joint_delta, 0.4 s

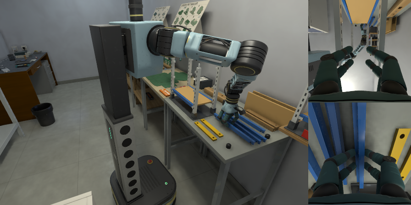R joints 80 61 -120 98 -103 52 54, 416 -320 804, 1 0 -100, -98 18 -1, 13, tips 19 -14 129, 19 15 129, -19 15 129, -19 -14 129. L joints 55 64 -62 89 -34 77 -1, 449 179 1077, -17 -92 -34, 98 -18 0, 30, tips 18 23 131, 19 -23 131, -19 -23 131, -19 23 131. Torso joints 771. Base. Camera -312 -763 1350, 44 76 -47, 86 -52 -3

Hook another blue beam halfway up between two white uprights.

R634592496655520619387487t500531481i500457465m500456464r500544464 L500501500501500500501499i500500500m500500500r500500500 B500500500
